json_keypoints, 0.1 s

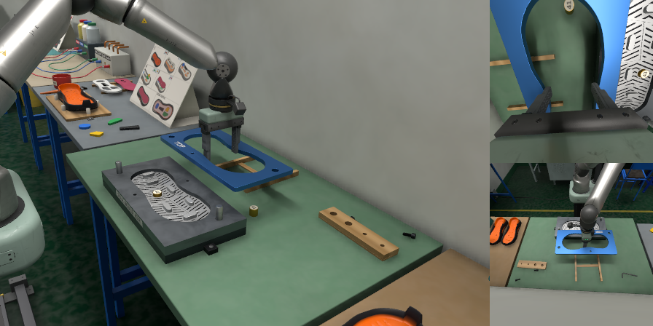R 601 6 111, 1 0 -100, -100 -1 -1, 78. Base. Camera 47 -823 538, 55 72 -42, 80 -59 4
{"arm": {"points": [600.3, 6.7, 230.9, 650.0, 6.9, 111.1, 551.9, 6.0, 110.6]}, "base": [0.0, 0.0, 0.000]}

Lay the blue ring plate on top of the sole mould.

{"arm": {"points": [542.4, -1.7, 235.5, 593.3, -1.7, 115.4, 491.1, -1.4, 115.6]}, "base": [0.0, -0.2, 0.000]}
